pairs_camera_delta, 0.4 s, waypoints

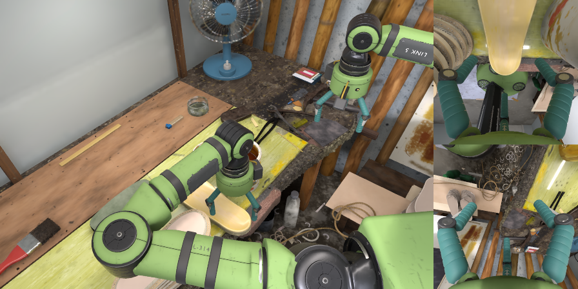R 310 -64 841, 4 72 70, -100 8 -2, 102. L 45 154 822, 5 72 70, 18 -69 70, 102. Camera 754, -5 -72 -70

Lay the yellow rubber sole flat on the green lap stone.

R: position x=+0 y=+0 z=+0 grip=+1 | L: position x=+2 y=+45 z=+39 rotation rx=+0.0 ry=-0.4 rz=-0.3
